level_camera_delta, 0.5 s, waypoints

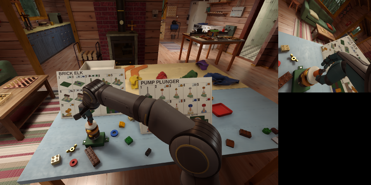R -228 402 386, 0 100 0, -76 0 65, 30, tips 13 19 105, 20 61 105, 6 61 105. Base. Head -5 34. Camera 1356, 0 56 83, 100 0 0

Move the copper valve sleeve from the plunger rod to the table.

R501515501500500500501t500500500i500500500m500500500 E501500
